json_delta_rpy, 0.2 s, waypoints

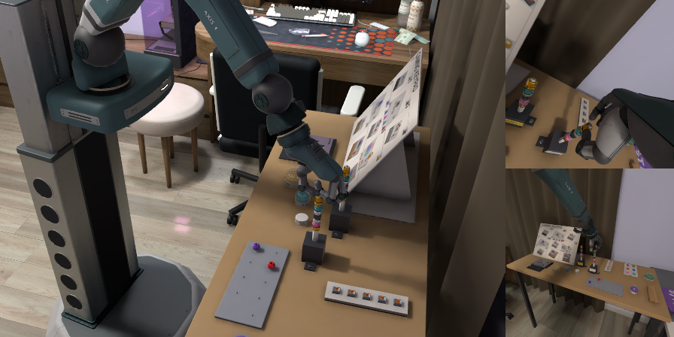R 655 -124 159, 0 0 -100, 97 -23 0, 11, tips 17 29 107, 17 65 108, 7 43 72. Camera 866 -936 828, -33 74 -58, 91 41 1

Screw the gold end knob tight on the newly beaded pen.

{"arm": {"position": {"x": -1.2, "y": -4.4, "z": 2.0}, "rotation": {"roll": 0.1, "pitch": 0.0, "yaw": -0.2}, "thumb": {"thumb_x": 0.0, "thumb_y": 0.4, "thumb_z": -0.2}, "index": {"index_x": 0.0, "index_y": 0.2, "index_z": 0.0}, "middle": {"middle_x": 0.0, "middle_y": 0.2, "middle_z": 0.5}}}
